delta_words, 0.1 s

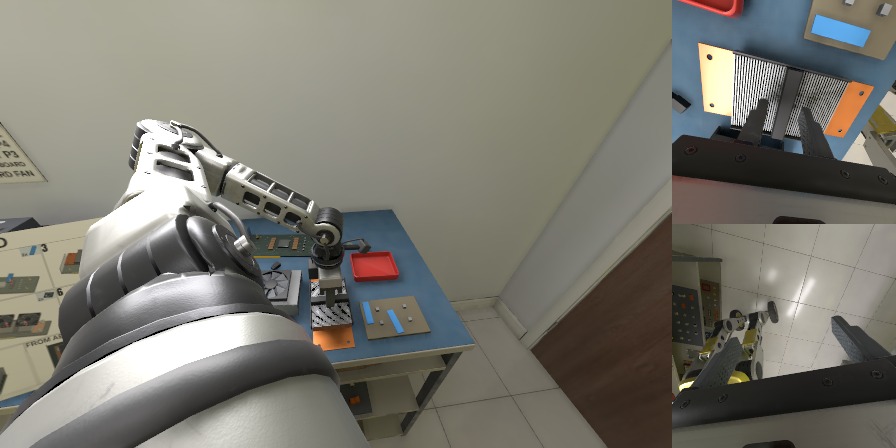R 394 219 -258, 0 100 0, 54 0 -84, 110. L -17 466 352, 0 100 0, 12 0 -99, 38. Base. Head 57 36. Camera 1362, 0 58 81, 100 0 0

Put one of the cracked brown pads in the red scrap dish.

R right 0 L left 8 up 11 away 14 ccw 7 B500500500 E499500
